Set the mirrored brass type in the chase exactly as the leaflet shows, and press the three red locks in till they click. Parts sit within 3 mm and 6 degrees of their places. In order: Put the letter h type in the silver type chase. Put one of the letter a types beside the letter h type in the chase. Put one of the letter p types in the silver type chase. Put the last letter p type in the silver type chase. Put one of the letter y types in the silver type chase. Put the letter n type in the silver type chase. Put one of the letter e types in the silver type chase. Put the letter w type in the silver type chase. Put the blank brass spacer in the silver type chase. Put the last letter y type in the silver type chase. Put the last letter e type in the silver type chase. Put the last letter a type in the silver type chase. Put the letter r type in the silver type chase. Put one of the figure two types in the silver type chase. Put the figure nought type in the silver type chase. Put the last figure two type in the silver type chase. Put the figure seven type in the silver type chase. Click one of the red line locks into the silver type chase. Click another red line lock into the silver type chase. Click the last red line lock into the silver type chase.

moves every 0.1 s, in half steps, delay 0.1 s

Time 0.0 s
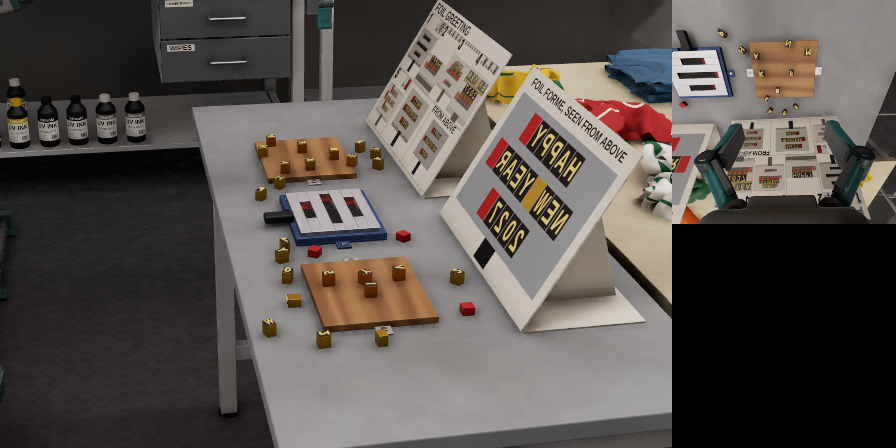C525 R498634764500600500479500598096e474584765

hold
B500498500
B500492500
B500483500
B500473500
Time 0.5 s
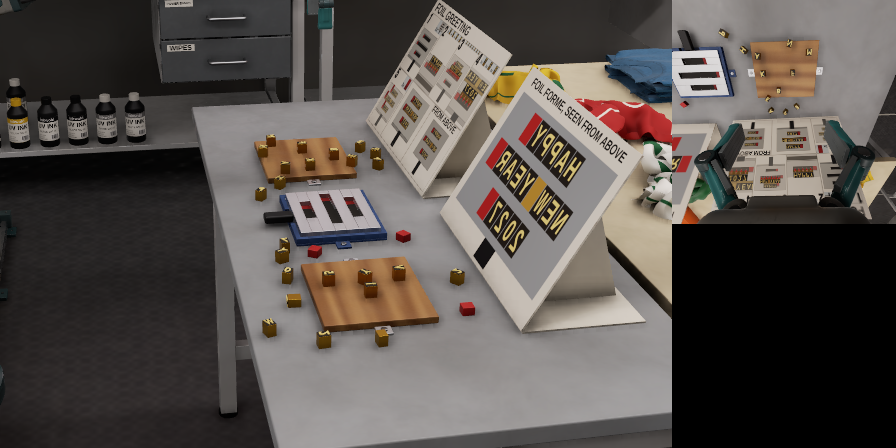C525 R499634762500600500479500598096e475584764

B499465500
B499458500
B500451500
B500444500
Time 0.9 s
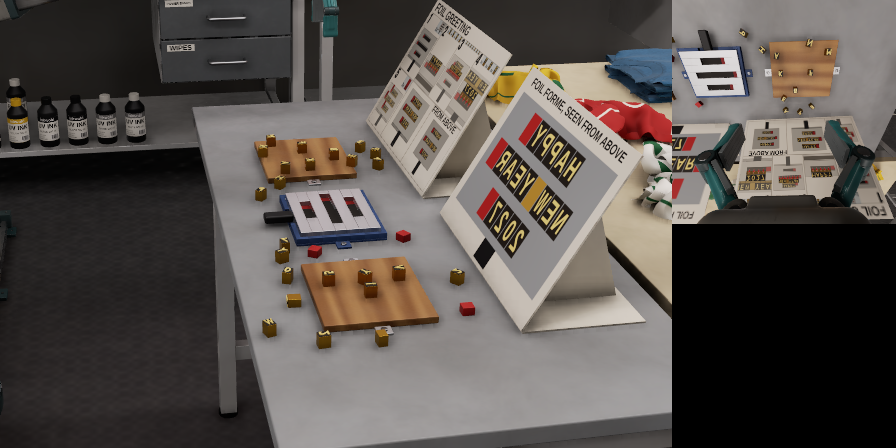C525 R501634747500600500479500598096e477584751

B499439500
B499435500
B499431501
B499428501
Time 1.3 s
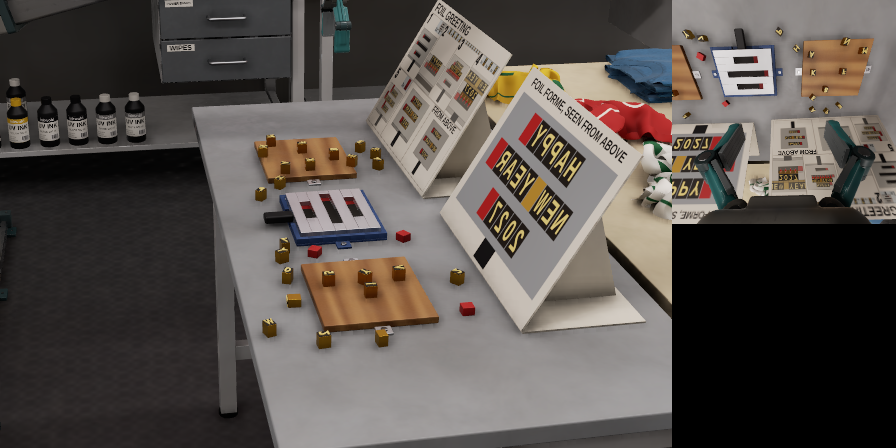C525 R507634721500600500479500598096e482584726

B499427500
B499427500
B499428500
B500430500
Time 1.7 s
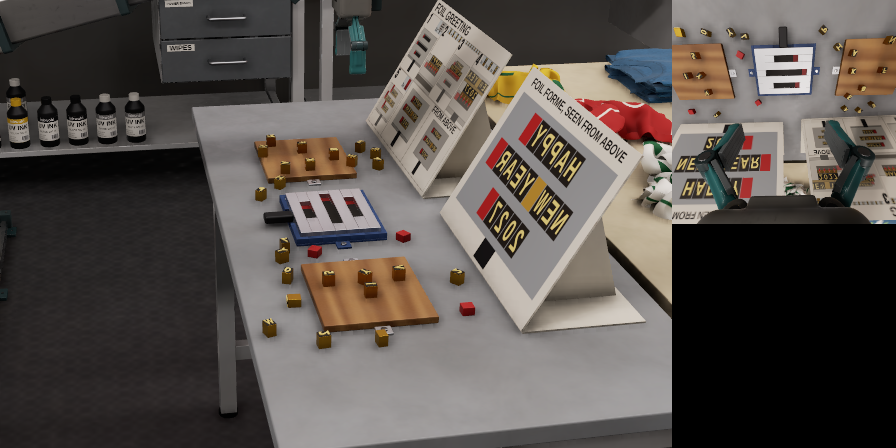C525 R513634691500600500479500598096e488584696

B500433500
B499436500
B499441500
B499447500
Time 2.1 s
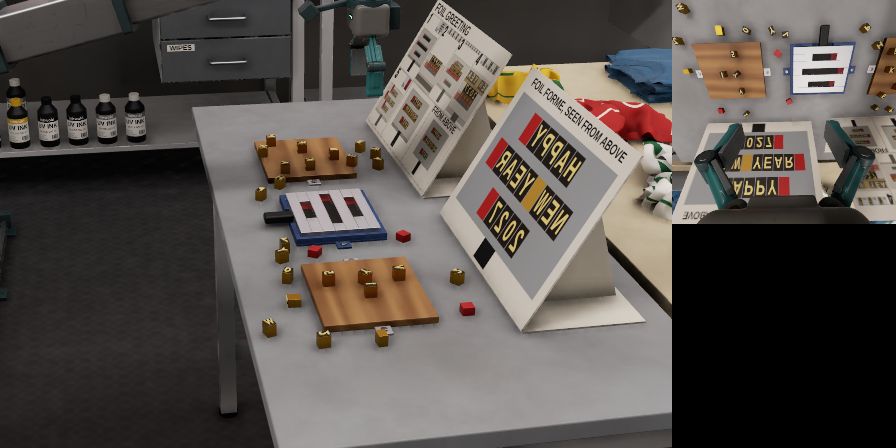C525 R518634664500600500479500598096e494584668

B499454500
B500462500
B500469500
B499478501
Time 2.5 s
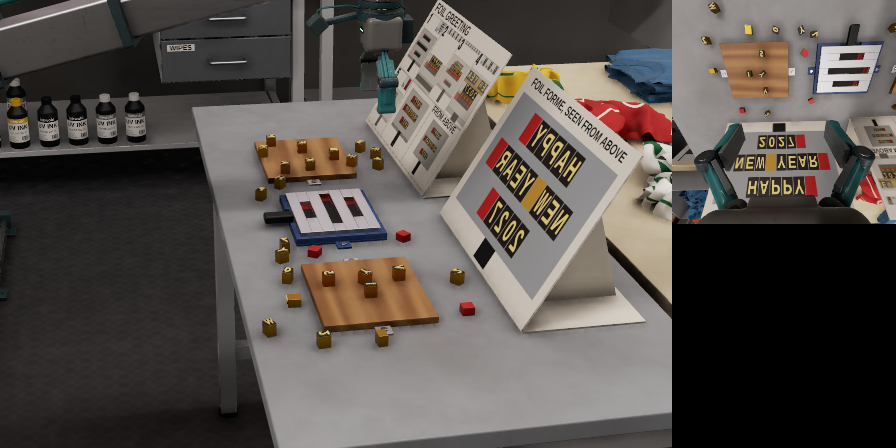C525 R522634646500600500479500598096e498584649

B500486501
hold
hold
hold
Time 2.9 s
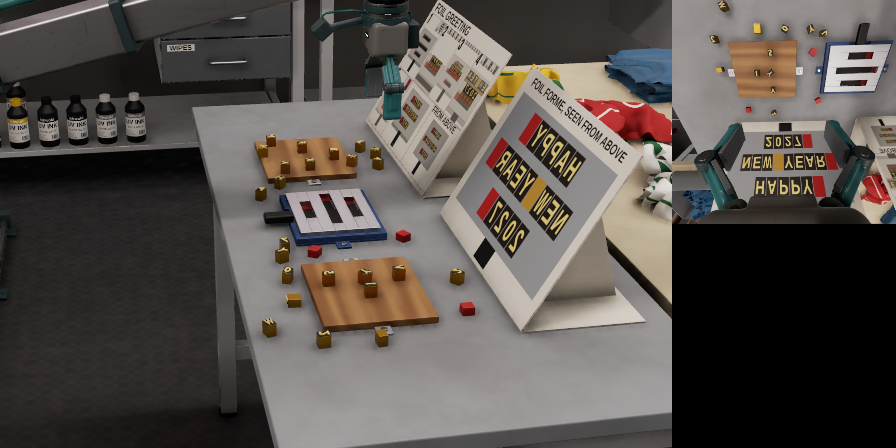C525 R523634641500600500479500598096e499584643

hold
hold
R496506511500502500500
R486510526500506500491
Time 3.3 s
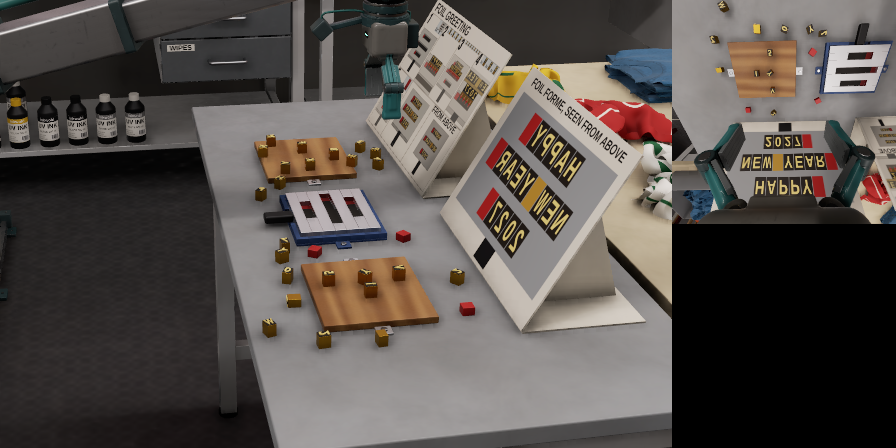C525 R523634642500600500479500598096e499584643

R475524552500512500500
R463536578500520500483
R449550606500526500500
R441558624500530500487
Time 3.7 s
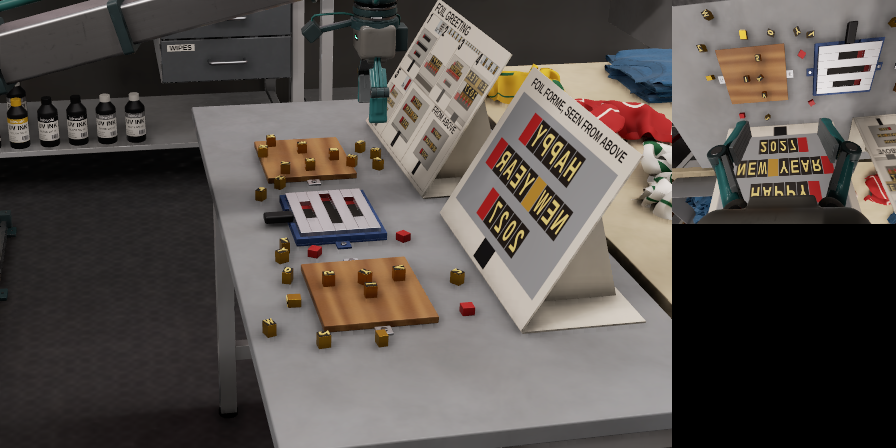C525 R519638651500600500487500599080e496587649

R435562635500532500500
R434562637500534500487
R432564637500534500500
R432564637502534500487
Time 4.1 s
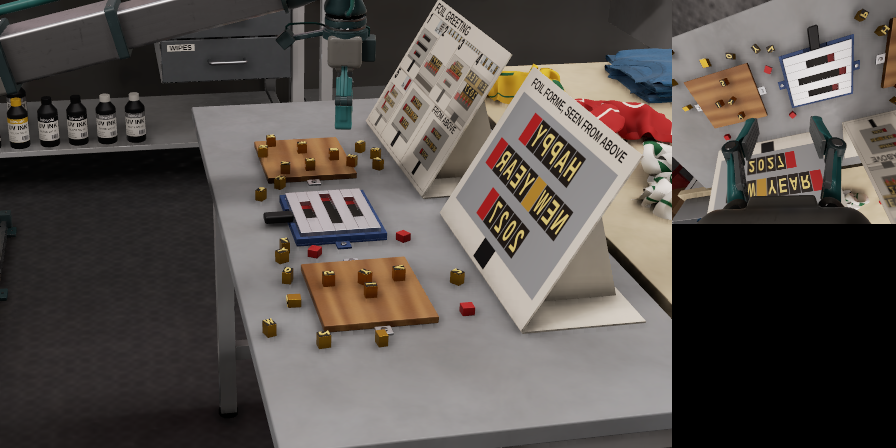C525 R508648673500600499505501600062e485596668

R432564639502534500500
R434564639502534500487
R434566639500534500500
R434566637500534500488
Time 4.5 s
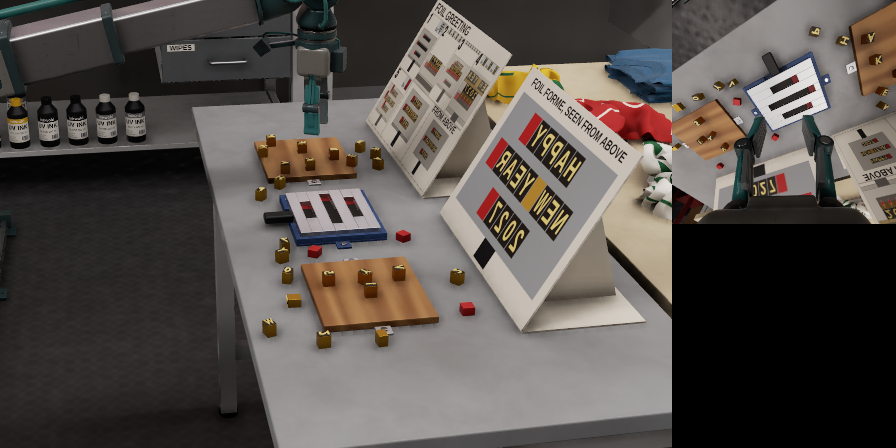C525 R497659696500600500525500597044e474606688

R435570635500532500500
R438576630502532500492
R444584619502528500500
R450592600502524500500
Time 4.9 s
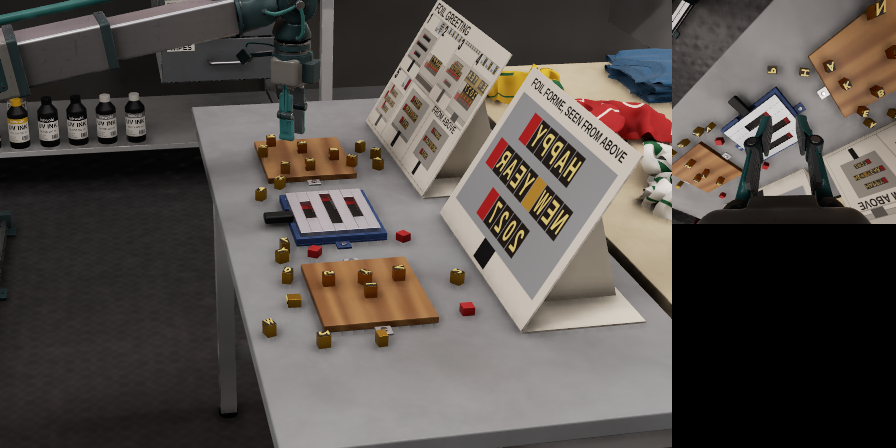C525 R486671718500600499543500590030e464616708

R464588572502518500500
R476578544
R489556522500506500500
R496536507
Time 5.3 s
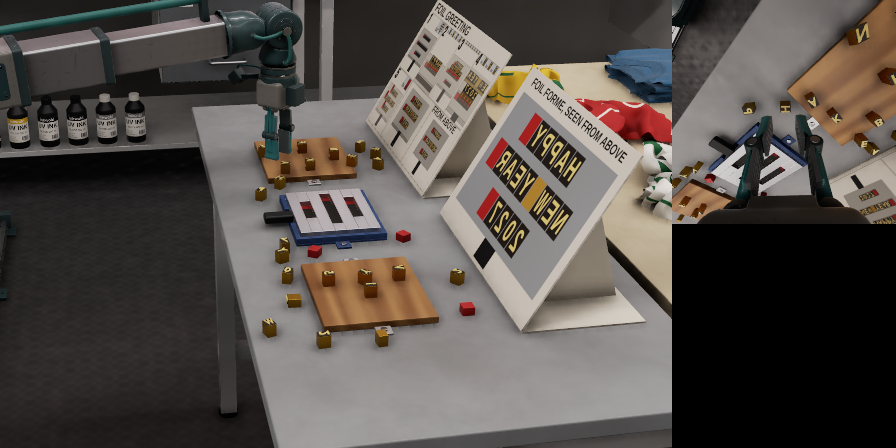C525 R480685730500600500551500586030e458629719

R500520502
hold
hold
hold
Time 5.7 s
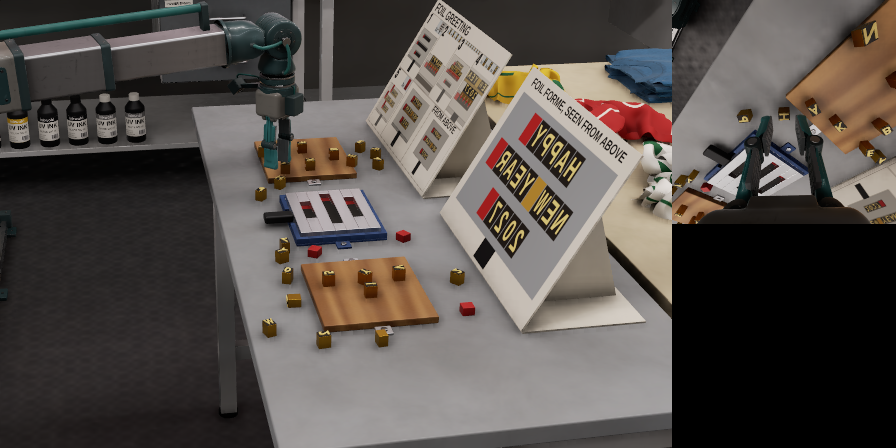C525 R480689730500600500552500585030e458633720

R500500500
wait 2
R500512500
R500524500
R500536500
R500540500
R500534500
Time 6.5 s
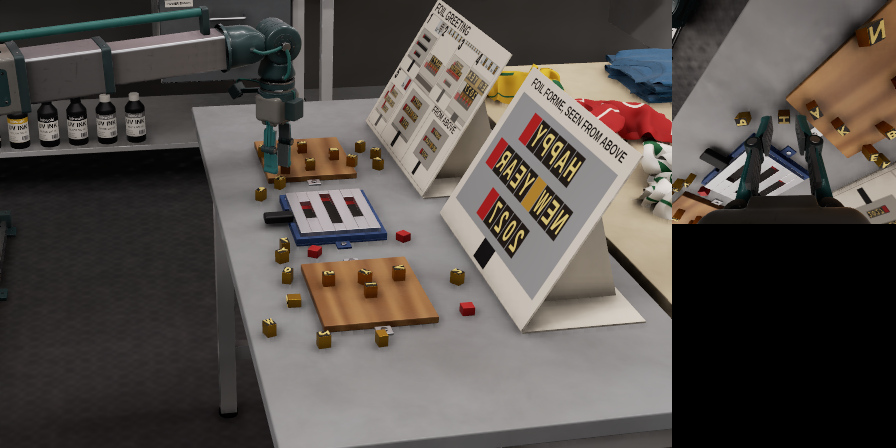C525 R480692730500600500552500585030e458636720

R500524500
R500512500
R500506500500500500477
hold
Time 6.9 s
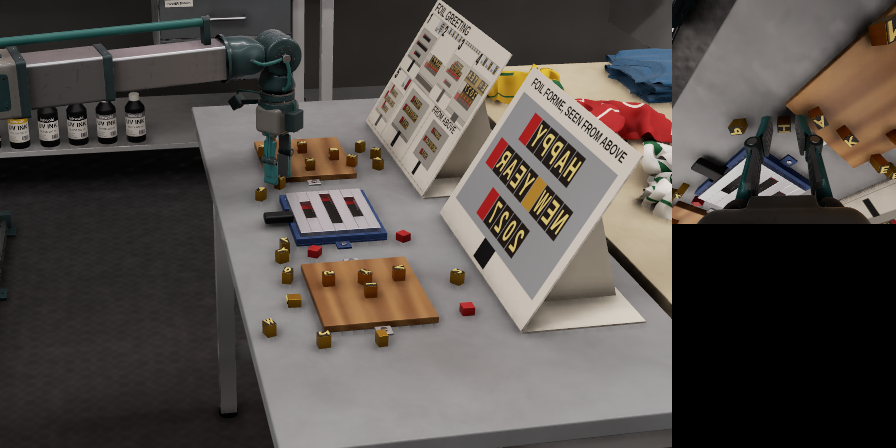C525 R480697730500600500552500585030e457640720

hold
hold
hold
hold
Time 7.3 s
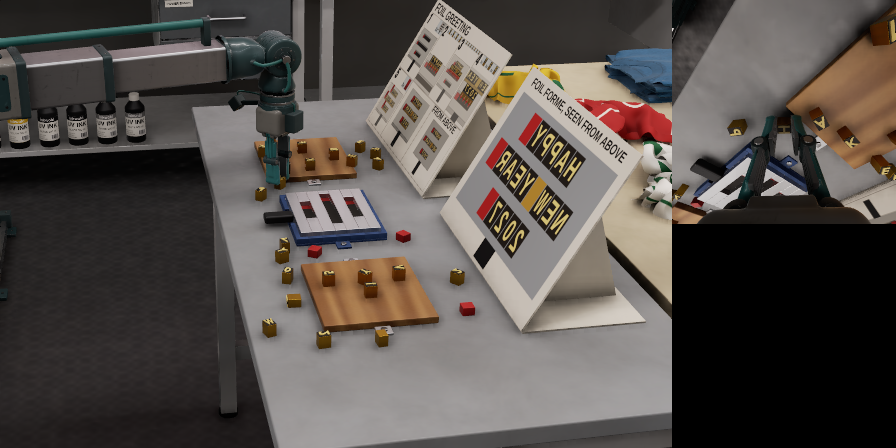C525 R480697730500600500552500585018e458640720

R500498500
R500486500
R500470498
R508440491500506500500
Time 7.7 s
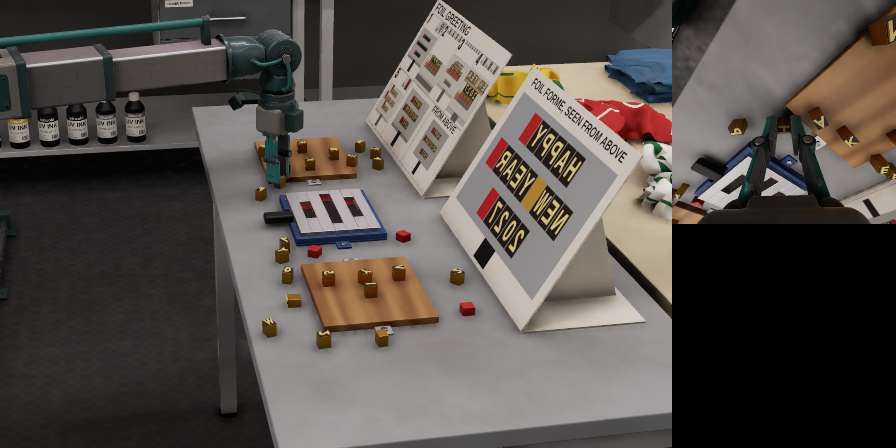C525 R480696730500600500552500585017e458640720

R519416479500512500500
R539412459500526500500
R559426435500538500500
R582454411500554500500
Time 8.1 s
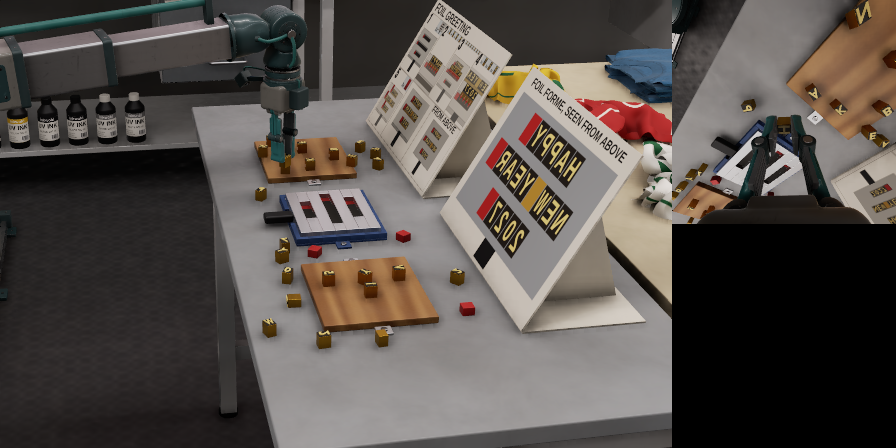C525 R484683726500600500559500580017e460630718

R600478392500566500500
R611494382500572500500
R612504378500574500500
R604516387500568500500
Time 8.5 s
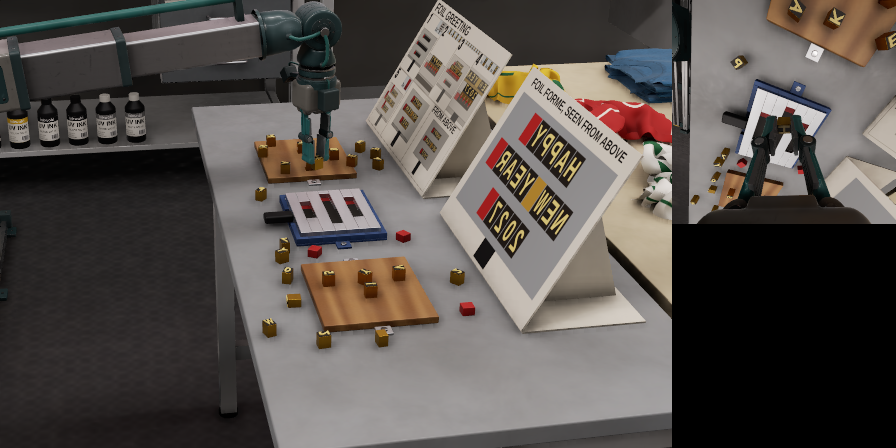C525 R500679709499600500584500554017e474625704

R591532401498560498500
R566548428498544498500
R541556453498528500500
R519548477500514500500
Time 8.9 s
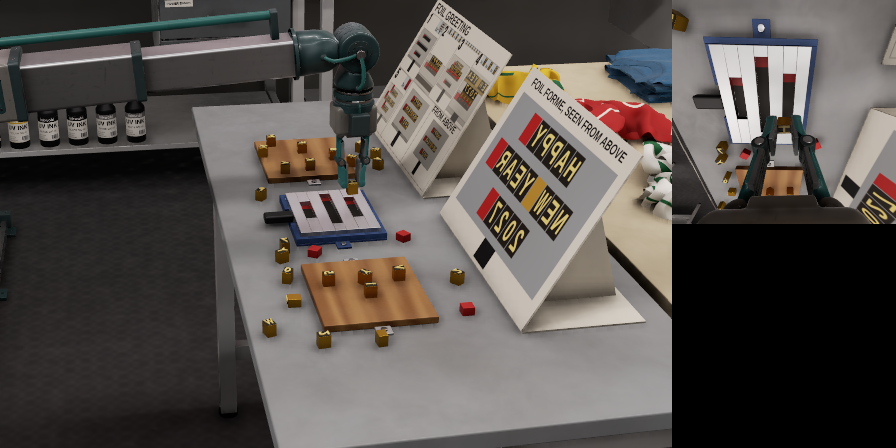C525 R515685693500600500597500524017e489628689

R508534491
R502518498
hold
R500504500
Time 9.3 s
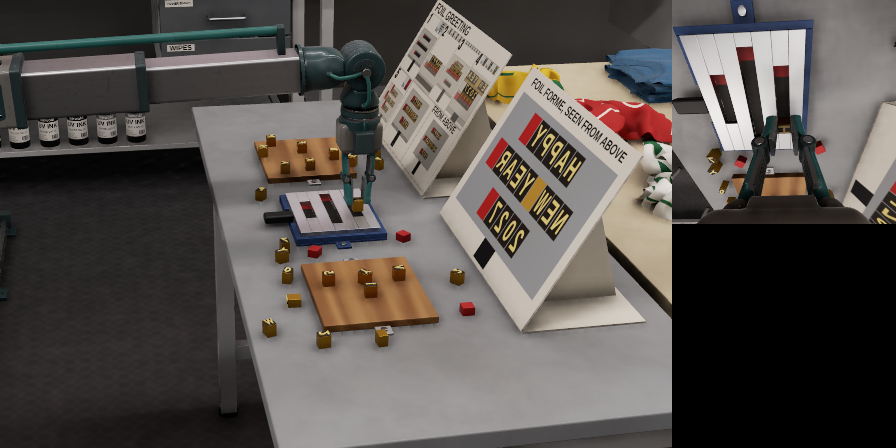C525 R516690692500600500598500520017e492634687

hold
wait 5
R500502500
R499504496
R499506494
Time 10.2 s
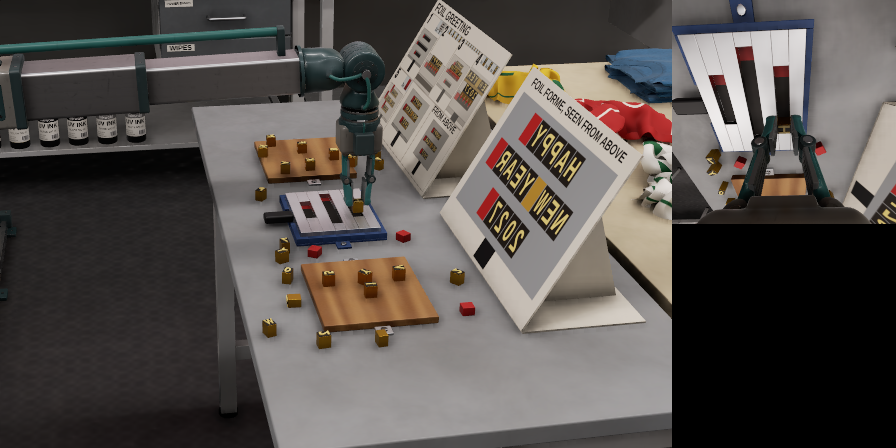C525 R516691691500600500598500520017e492635687

R499508494
R501510496
R500512498
R500512498
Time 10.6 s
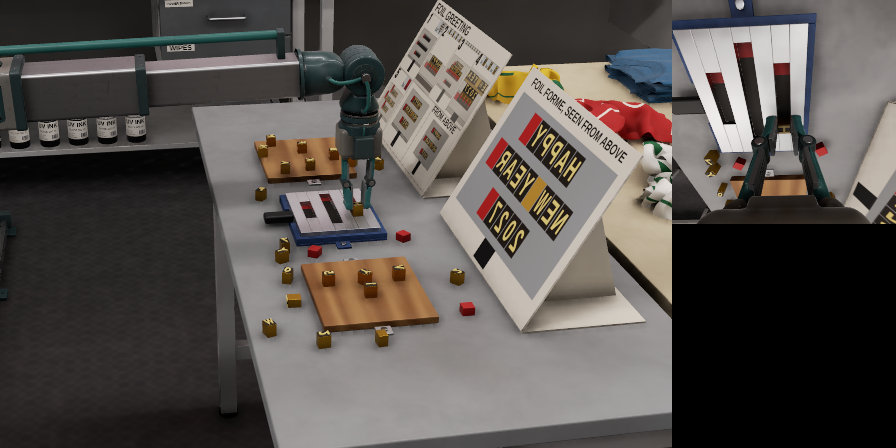C525 R516692691500600500598500520017e492636686

R500510498
R500506498
hold
R500502500500500500510
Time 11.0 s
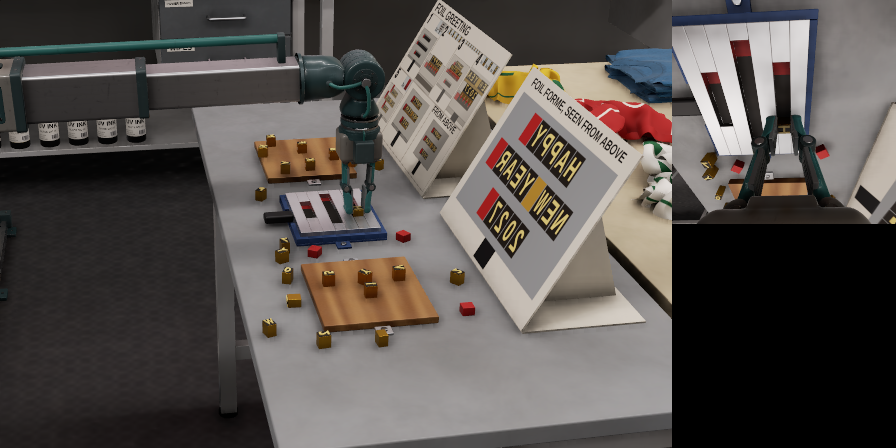C525 R516694690500600500598500520017e492637686

R500500500
hold
hold
hold
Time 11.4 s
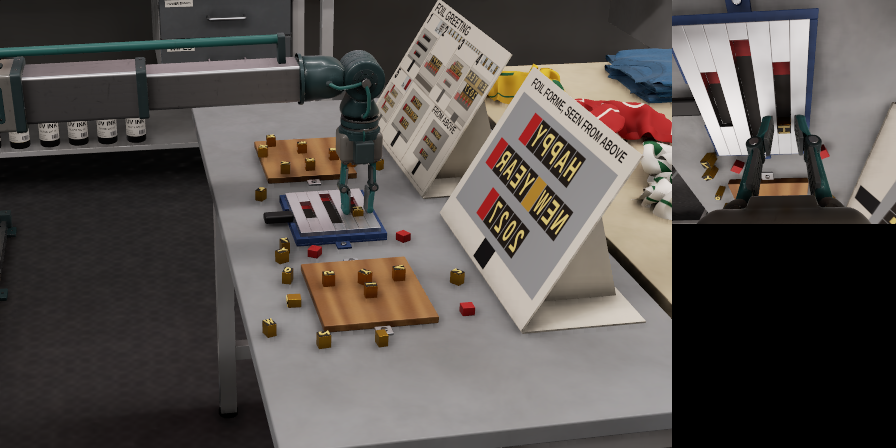C525 R516694690500600500598500520027e492638686

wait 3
R500486500
R497470503
R488442516500502500500
R476426536500504500500
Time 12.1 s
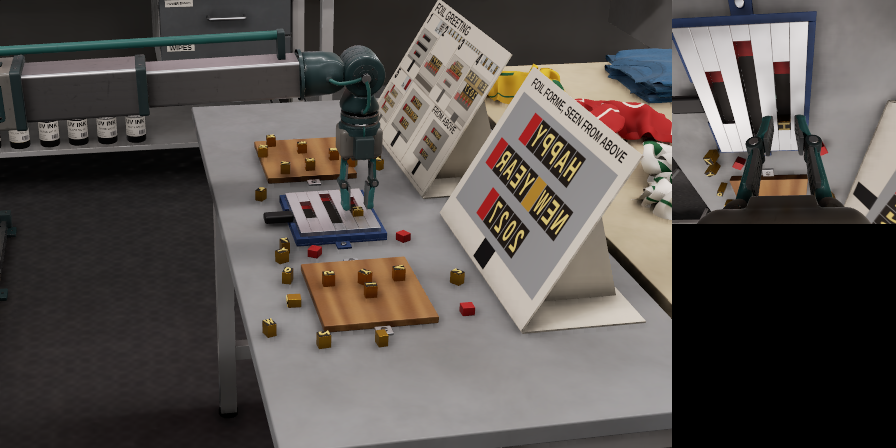C525 R516691690500600500598500520027e492636686

R457430569500508500500
R438446599500510500500
R423472623500514500500
R414486637500514500500
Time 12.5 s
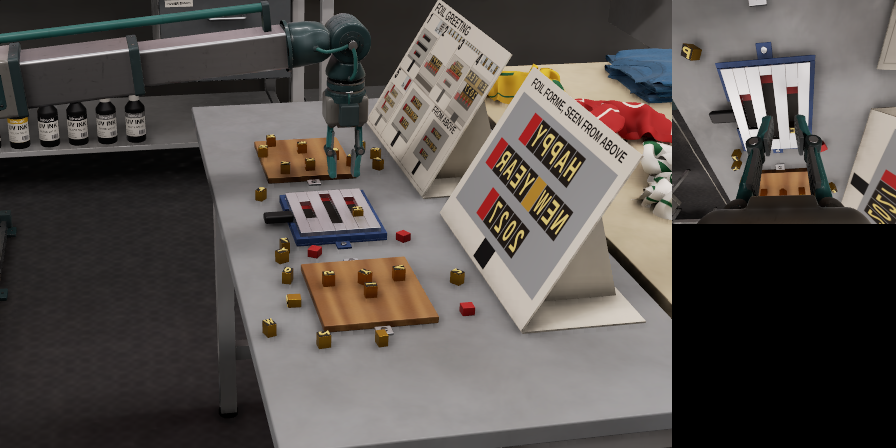C525 R509680702500600500599500515027e486626694

R411496643500516500500
R411502643500516500500
R414512637500516500500
R421522624500514500500
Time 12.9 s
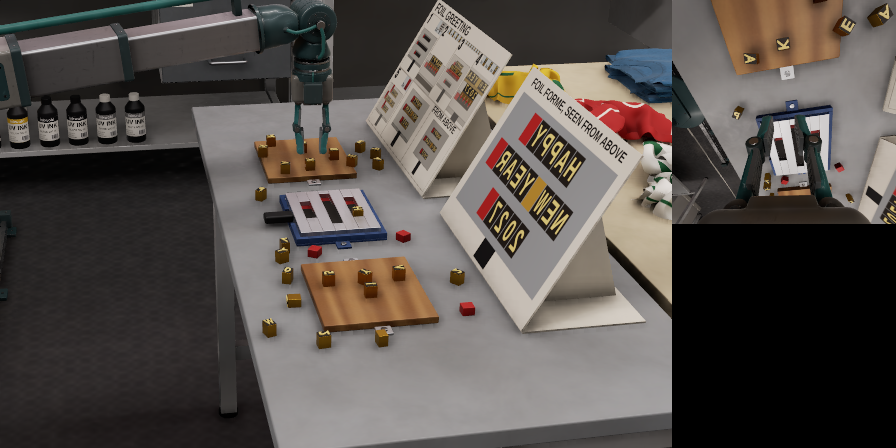C525 R494680726500600500600500506027e472625714

R438538597
R458548565502506500500
R478546534
R491534514
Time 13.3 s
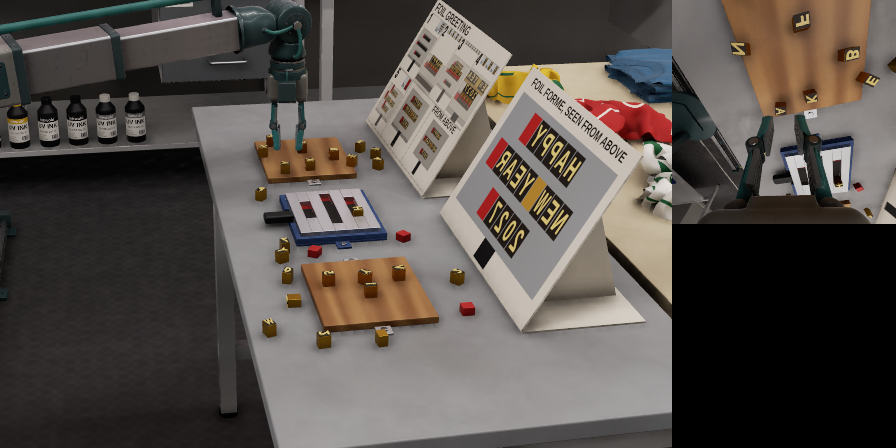C525 R484686741500600500600500501027e462629730

R497520505
R500510502
hold
hold
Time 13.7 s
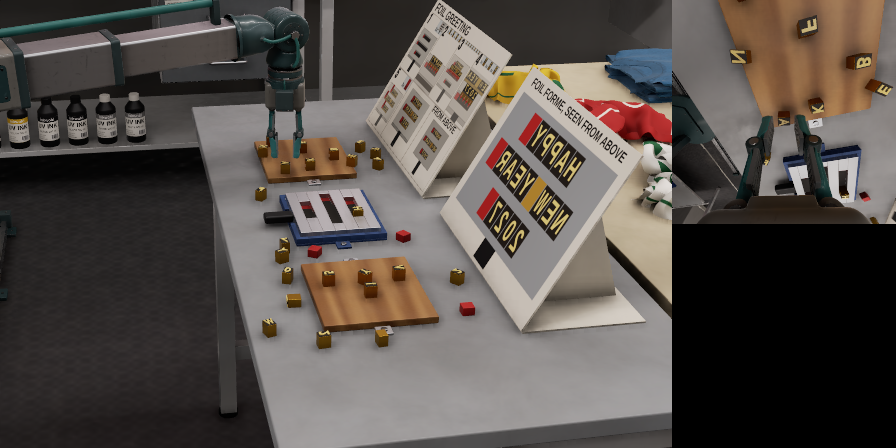C525 R483689742500600500600500500027e461633731

hold
R500508498
R500516498
R500524500
R500524500500502500500
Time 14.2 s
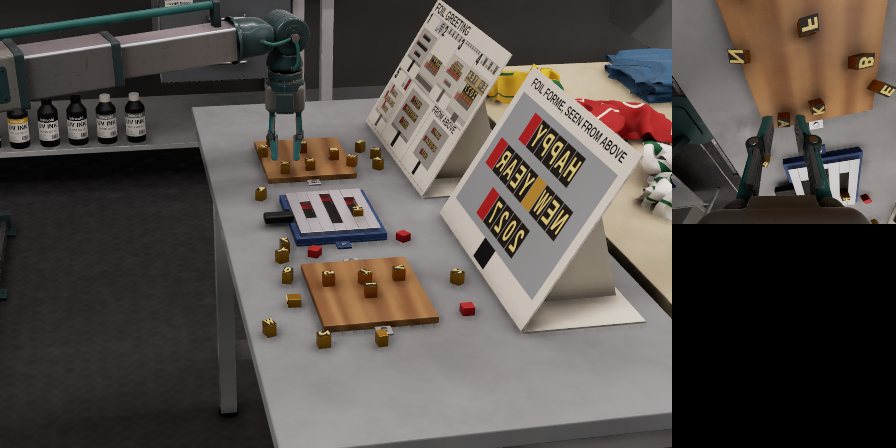C525 R484691742500600500600500500027e461634731

R500518500
R500510500500500500480
R500504500
hold
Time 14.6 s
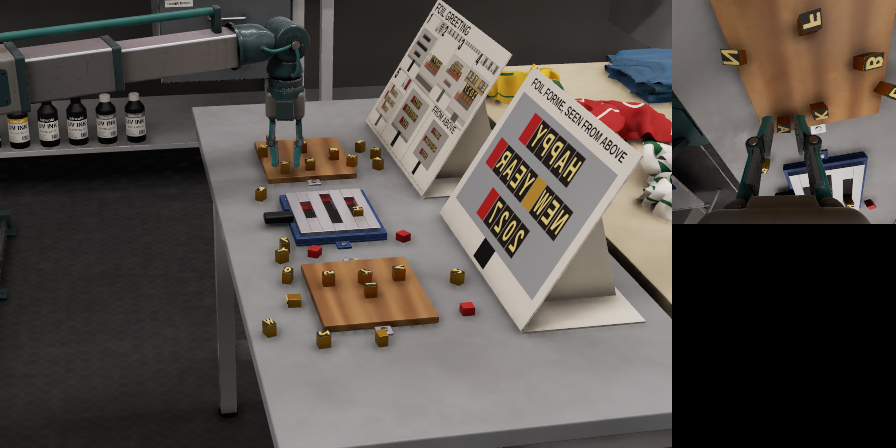C525 R484694742500600500600500500026e461637731

hold
hold
hold
R500498500
R500488500
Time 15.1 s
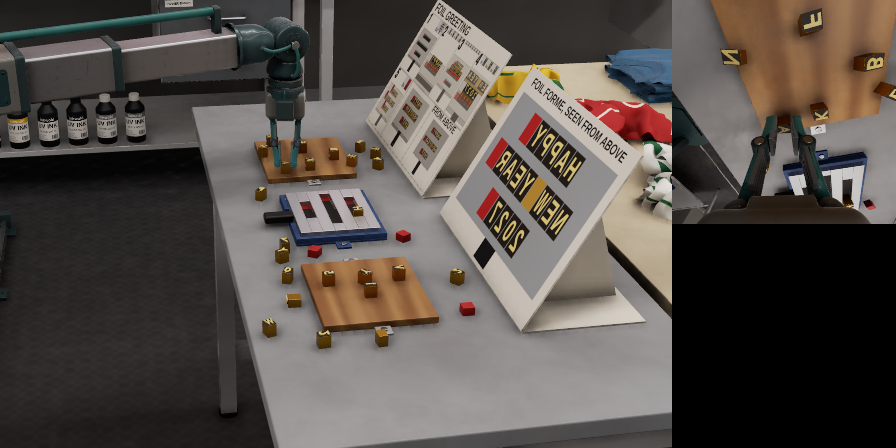C525 R484694742500600500600500500017e461637731

R501472496
R510446484
R521428468500498500500
R544430438500492500500
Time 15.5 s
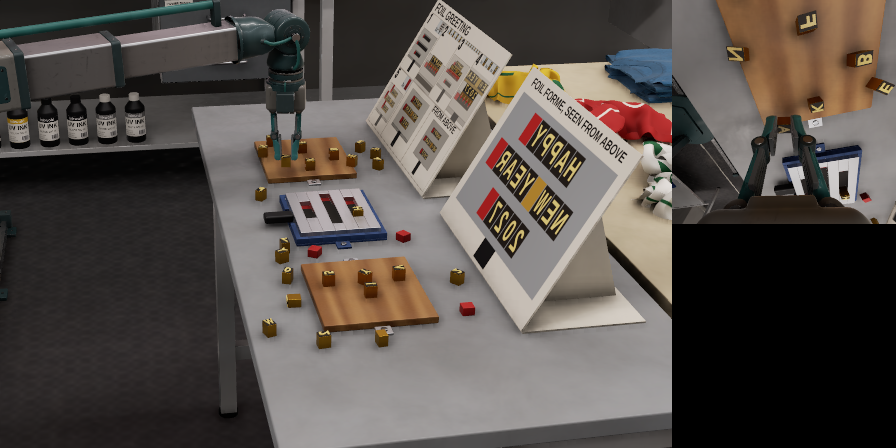C525 R484688741500600500600500500017e461634730

R562446409500488502500
R578470384500486500500
R587486371500486500500
R590496366498484500500
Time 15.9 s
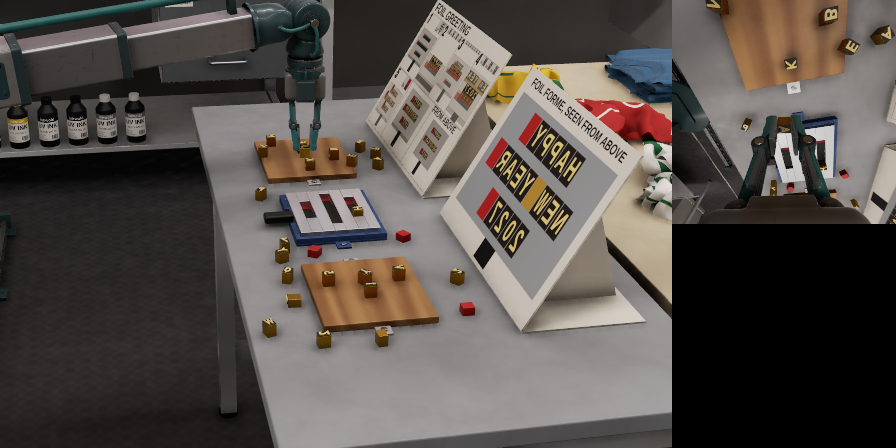C525 R494680726500600501600500507017e470625719

R590504366498484500500
R586516373498484500500
R575532387500486500500
R557546416
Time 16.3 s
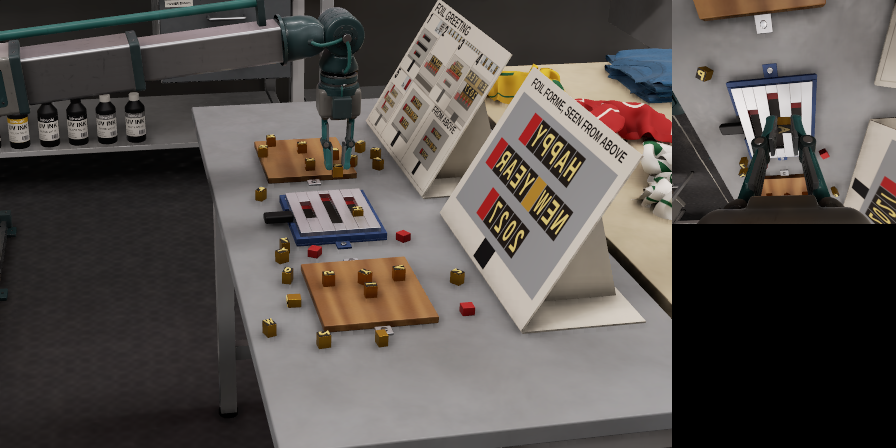C525 R509681704500600500599500516017e484626700

R536554446500494500500
R518546473
R506532491
R500516498
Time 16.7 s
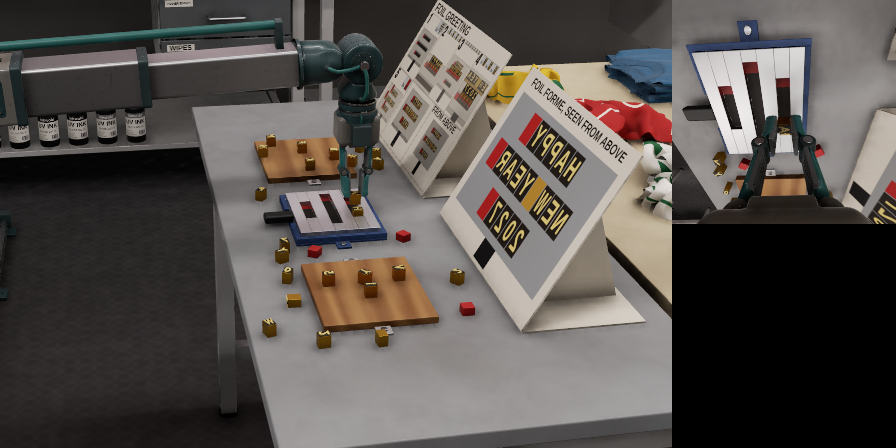C525 R515689695499600501598500519017e491633690

R500508500
R500504500
hold
hold
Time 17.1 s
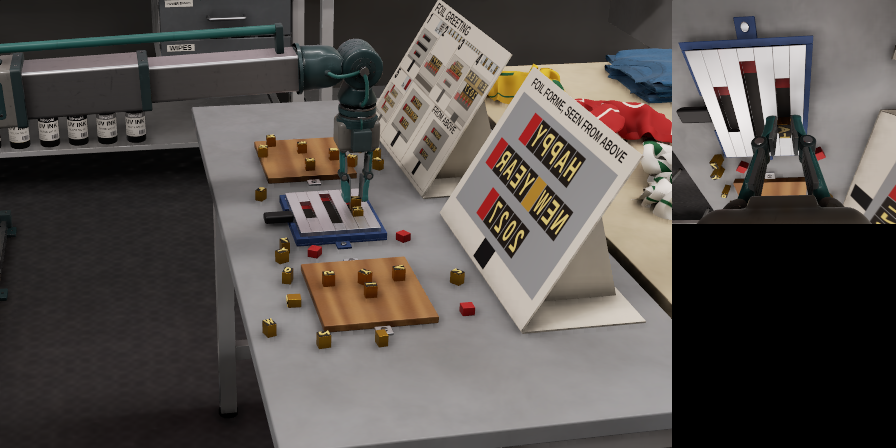C525 R515691695500600500598500519017e491635690

hold
R500502498
R501504494
R501506494
R501508494
R501510496
R500512498
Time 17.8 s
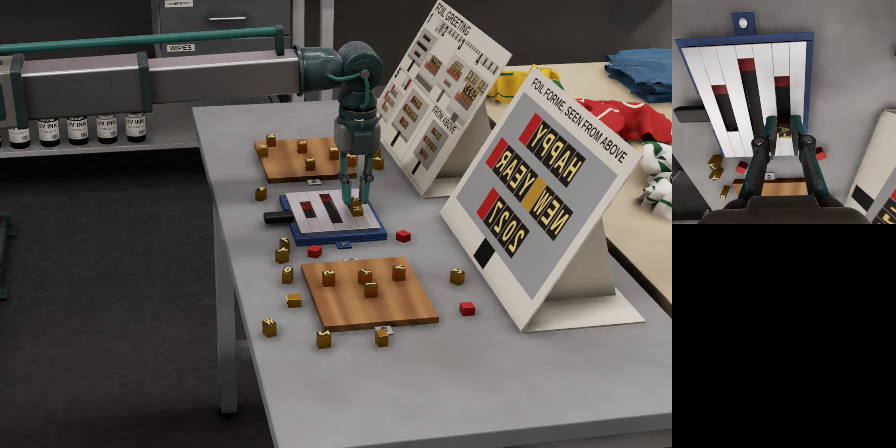C525 R515691694500600500598500519017e491635689

R500512498
R500510498
hold
hold
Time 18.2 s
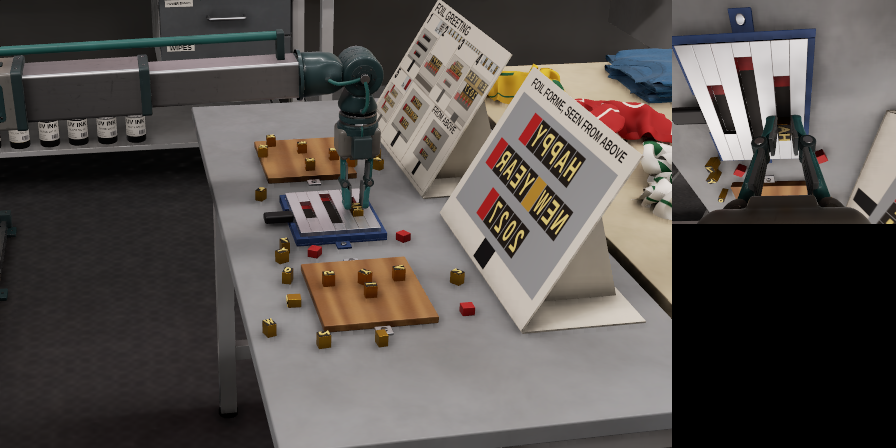C525 R516693694500600500598500519017e491637689

R500502500498500500510
hold
hold
R500500500
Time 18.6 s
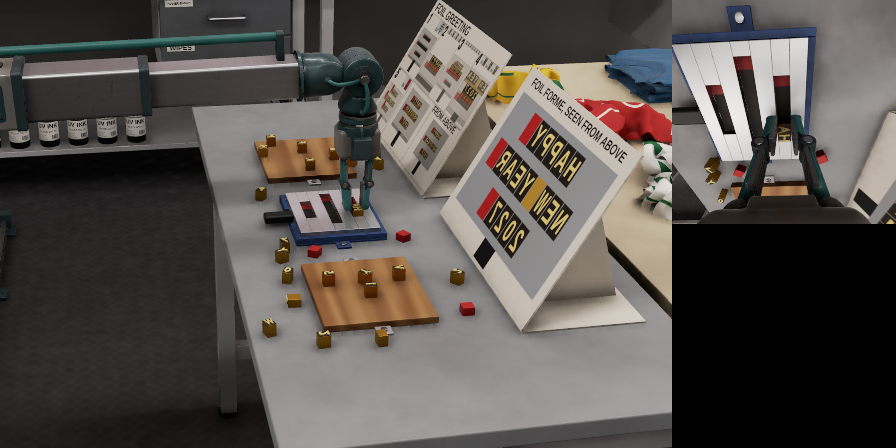C525 R516694694500600500598500519020e491637689

hold
hold
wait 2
R498488500
R496472501502498500500
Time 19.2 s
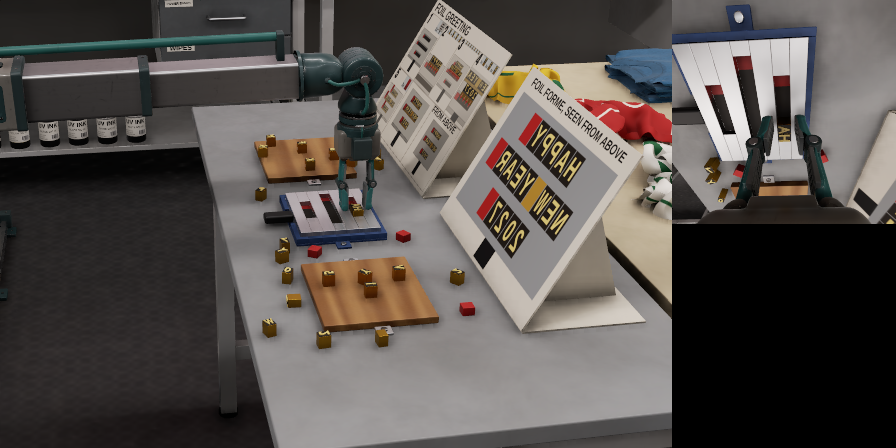C525 R516694694500600500598500519027e491637689

R487446505502492500500
R472428515500484500500
R447428530500466500500
R417442544500450500500
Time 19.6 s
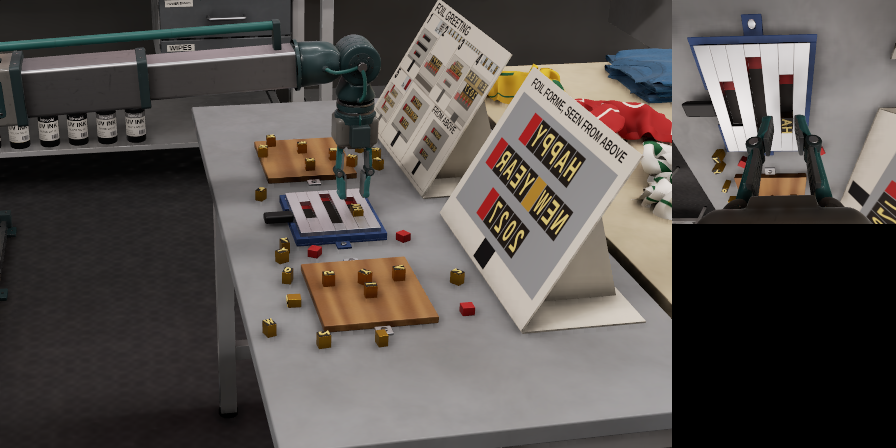C525 R514687694500600500597500523027e489631689

R390466558500434500500
R371484567500424500500
R362498571500418500500
R364508571500418500500
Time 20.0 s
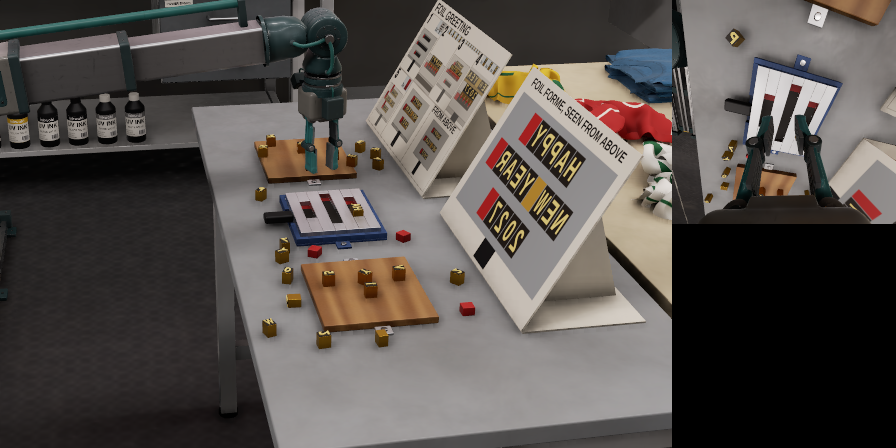C525 R501679701500600500587500548027e474625697

R378526564500426500500
R401544553500438500500
R433560535500458502500
R461562520502476502500
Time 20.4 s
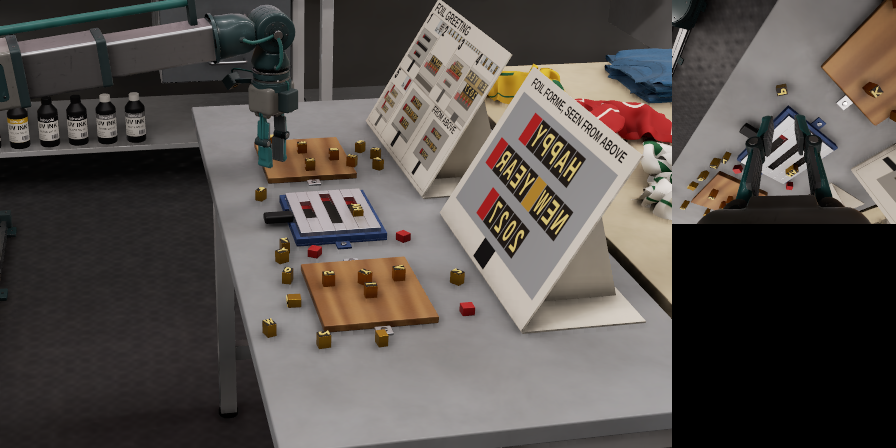C525 R477682714501600500554500584027e453628706

R484548509
R493532505
R498516502
R500508500500500500500
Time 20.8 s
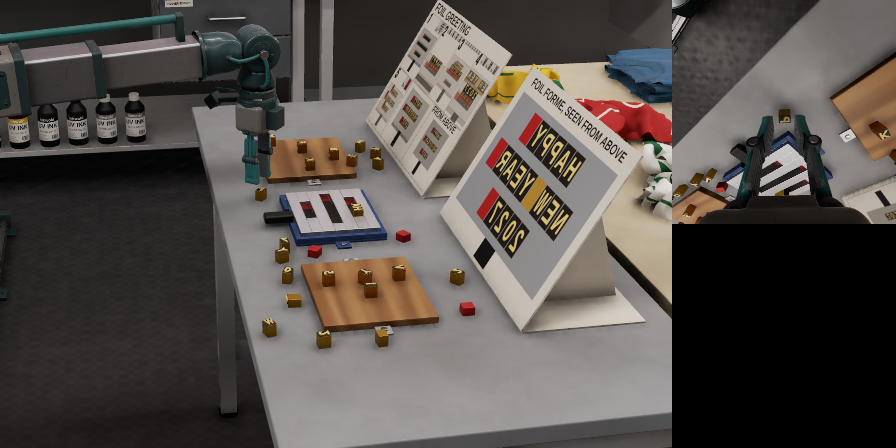C525 R472691716500600500545500590027e449635707

hold
hold
hold
R500510500
R500518500
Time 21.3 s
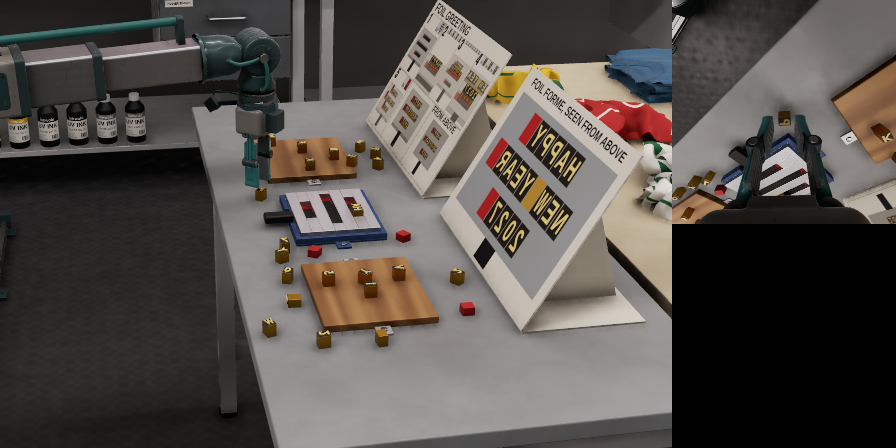C525 R472692716500600500545500590027e449636707

R500524500
R500524500
R500518500
R500510500500500500480
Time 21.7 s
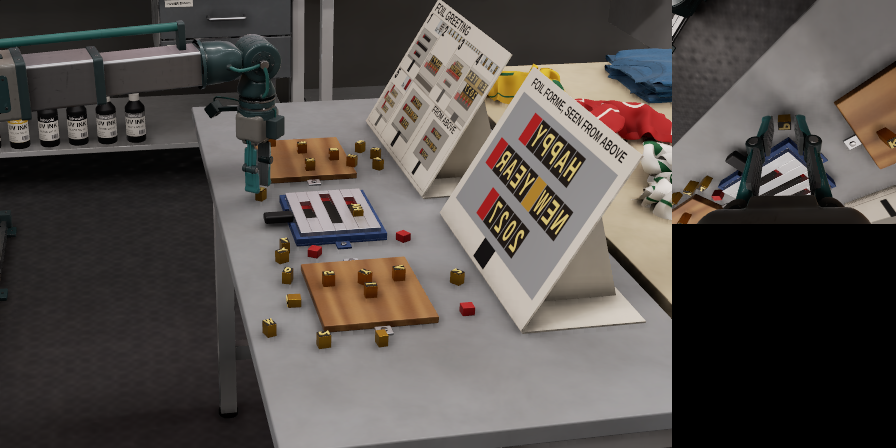C525 R472695716500600500545500590027e449639707

hold
R500502500
hold
hold
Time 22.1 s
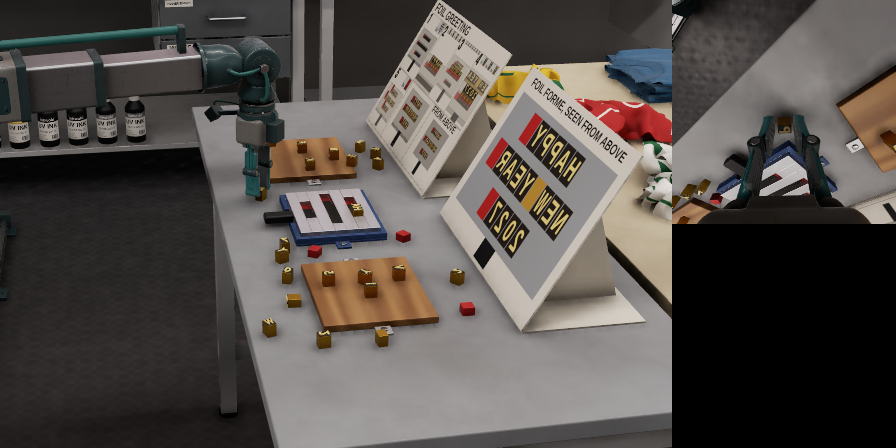C525 R472697716500600500545500590024e449640707

hold
R500498500
R500488500
R502472500
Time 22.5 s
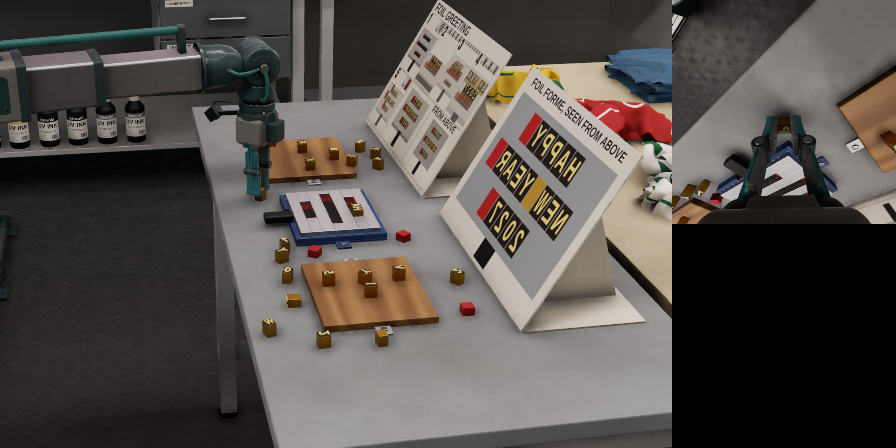C525 R472697716500600500545500590017e449640707

R509444496500504500500
R520422492500512500500
R545416481500526500500
R569424472500542500500
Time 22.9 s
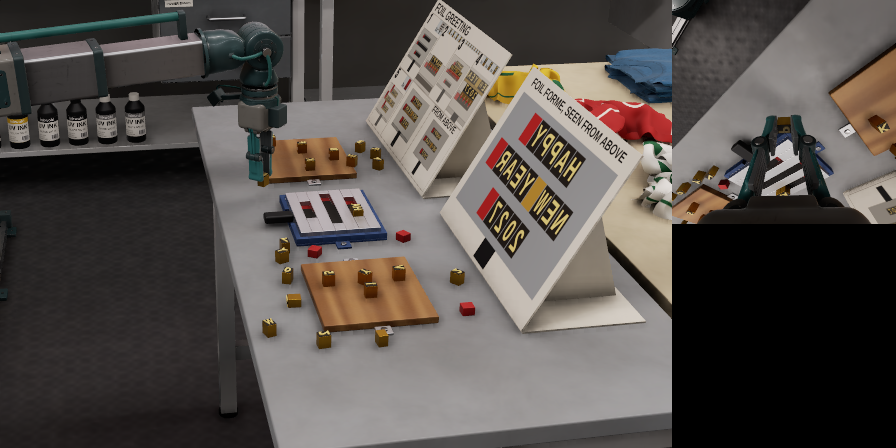C525 R474687716500600500548500588017e450634707

R599450458500562500500
R621474448500576500500
R637494443500584500500
R640504440498586500500
